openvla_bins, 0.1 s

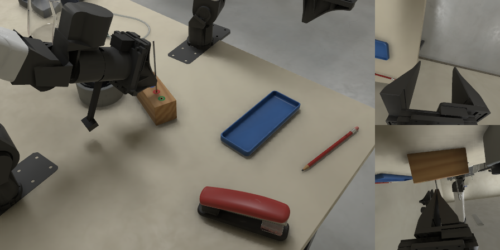R -71 -84 766, 65 -15 74, -69 -51 51, 2. L 283 -259 875, 3 70 71, 60 -58 55, 75. Camera 555, 0 -72 -70

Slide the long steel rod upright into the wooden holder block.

128 131 131 128 128 128 0 128 128 128 128 128 128 255
